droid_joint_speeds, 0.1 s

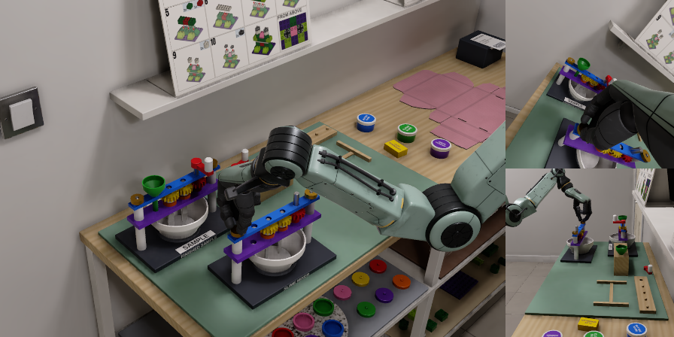R joints -38 28 97 -36 -106 53, 611 274 179, 0 0 -100, 86 -52 0, 6, tips 20 44 149, 31 69 150, 8 68 149, -13 48 80. Torso joints 724. Base. Camera 114 1134 1000, 39 -72 -57, -87 -49 3

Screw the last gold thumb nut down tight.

[0.07, -0.07, 0.23, 0.17, 0.09, -0.45, 0.94, 0.000, 0.000, 0.000, 0.000, 0.000, 0.000, 0.000, 0.000, 0.000, 0.000, 0.000, 0.000, 0.000, 0.000, 0.000, 0.00]
